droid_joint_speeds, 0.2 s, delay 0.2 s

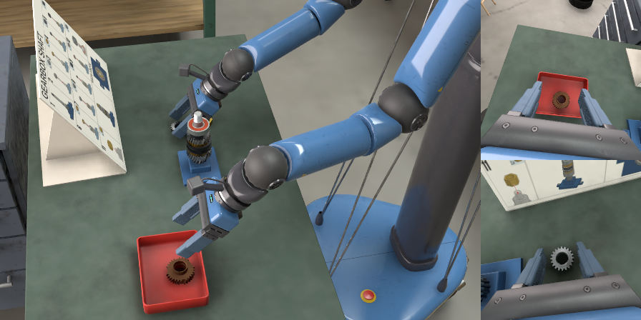R joints -20 12 64 -23 -39 -146, 617 -74 26, 67 -1 -74, -2 -100 0, 57. L joints 21 17 81 18 -60 153, 663 371 157, 67 -4 -74, -6 -100 0, 68. Torso joints 845. Base. Camera 740 1129 1155, -16 -67 -72, -98 21 3

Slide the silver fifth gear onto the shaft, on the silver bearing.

[0.00, 0.02, -0.03, -0.01, 0.01, 0.01, 0.40, 0.00, 0.02, -0.03, 0.00, 0.01, 0.00, 0.28, 0.000, 0.000, 0.000, 0.00]
